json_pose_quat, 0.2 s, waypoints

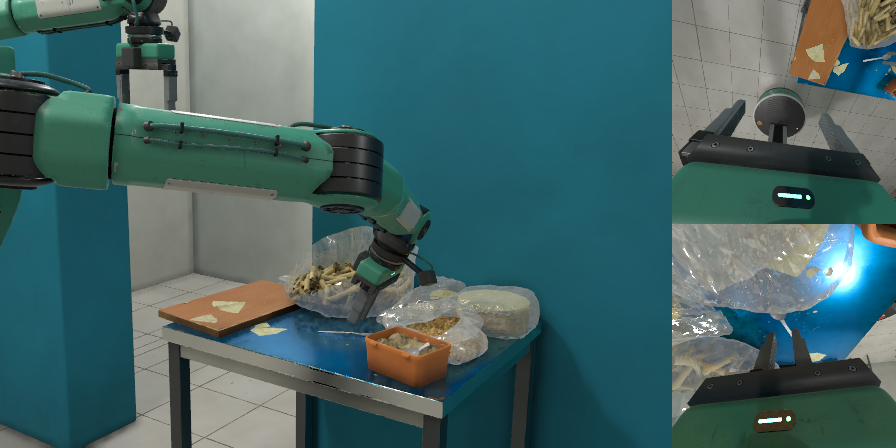R 699 -348 782, -4 41 -91, -100 -9 1, 23. L 575 56 1147, 0 0 -100, 0 -100 0, 110. Camera -469 -1044 1237, 82 53 -20, 54 -84 2
{"right": {"position": [0.699, -0.348, 0.782], "rotation": [0.140, -0.721, 0.660, 0.157], "gripper": 0.023}, "left": {"position": [0.575, 0.056, 1.147], "rotation": [0.000, -1.000, 0.000, 0.001], "gripper": 0.110}}

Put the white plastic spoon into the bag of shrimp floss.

{"right": {"position": [0.698, -0.347, 0.779], "rotation": [0.140, -0.720, 0.661, 0.157]}}
